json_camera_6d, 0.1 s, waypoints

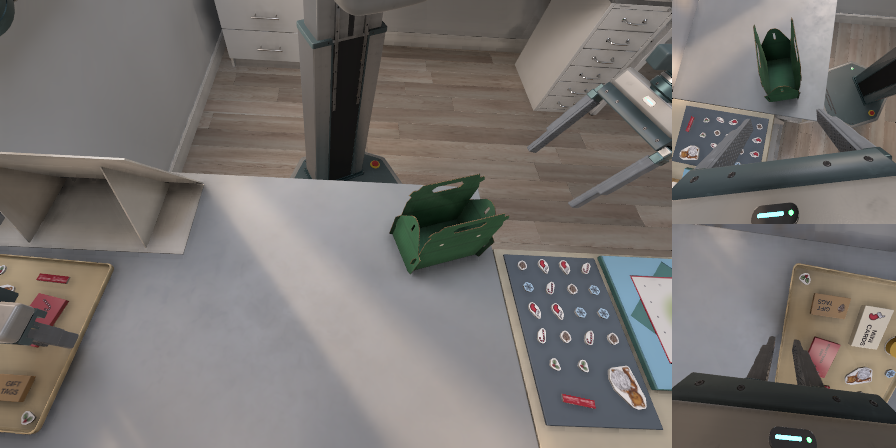R -484 199 540, -4 49 87, -100 -8 0, 33. L 401 -94 568, -44 54 72, -26 -84 47, 119. Base. Camera 644, 4 -49 -87
{"right": {"position": [-0.484, 0.199, 0.540], "rotation": [-0.069, 0.868, -0.492, -0.997, -0.081, -0.003], "gripper": 0.033}, "left": {"position": [0.401, -0.094, 0.568], "rotation": [-0.858, -0.019, -0.513, -0.261, -0.845, 0.468], "gripper": 0.119}, "base": [0.000, 0.000, 0.000]}

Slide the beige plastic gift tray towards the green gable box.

{"right": {"position": [-0.482, 0.209, 0.560], "rotation": [-0.069, 0.868, -0.492, -0.997, -0.081, -0.003], "gripper": 0.033}, "left": {"position": [0.401, -0.094, 0.568], "rotation": [-0.853, -0.006, -0.521, -0.275, -0.844, 0.461], "gripper": 0.119}, "base": [0.000, 0.000, 0.000]}
